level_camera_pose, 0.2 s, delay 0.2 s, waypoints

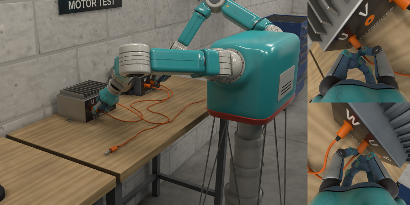R 23 541 1825, -46 84 28, 52 0 85, 6, tips 0 -12 122, -12 0 96, 0 8 119, 17 0 76. L -219 545 1428, -51 79 33, 53 -1 85, 22, tips 0 6 115, -12 0 96, 0 -30 123, 17 0 76. Base. Camera 600, 0 34 94, 100 -1 0
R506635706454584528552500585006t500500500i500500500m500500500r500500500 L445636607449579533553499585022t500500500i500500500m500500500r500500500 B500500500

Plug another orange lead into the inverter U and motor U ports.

R506635707455585527552500585000t500510494i494500488m500487493r500500503 L445637608449579533554499584046t500525509i494500488r500500504
